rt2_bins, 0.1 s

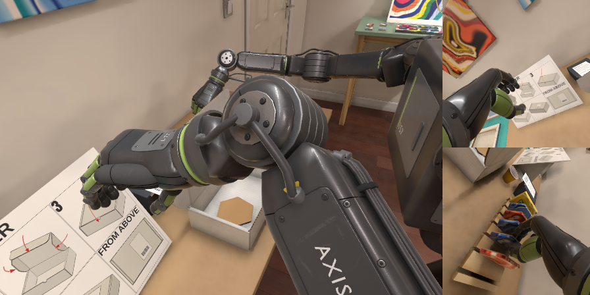R 641 -273 87, 31 -5 -95, 16 99 0, 20, tips 15 30 125, 24 64 125, 6 64 125, -10 40 66, -21 39 60. L 470 326 354, 38 0 -93, -93 1 -38, 40, tips 15 -19 124, 21 -74 125, 4 -75 126, -12 -75 122, -28 -77 109. Base. Camera 273 529 614, 29 -75 -60, -94 -33 -5

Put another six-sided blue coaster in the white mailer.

0 128 128 128 128 128 128 230 128 128 128 128 128 128 128 128 128 128 128 128 128 128 128 128 128 128 128 128 128 147 128 128 128 128 128 128 128 128 128 128 128 128 128 128 128 128 128 128
